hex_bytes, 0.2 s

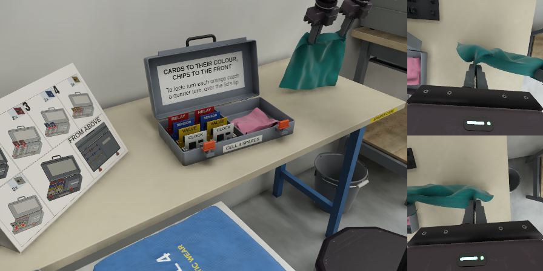R 522 404 1373, -20 96 20, 85 7 52, 3. L 389 403 1294, -9 96 27, 85 -7 52, 3. Base. Camera 638, 0 53 85, 100 0 0

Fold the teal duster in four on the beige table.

86F80A8BE8027CC808FFF8697F88BB7FD7D17FEFD6800800800
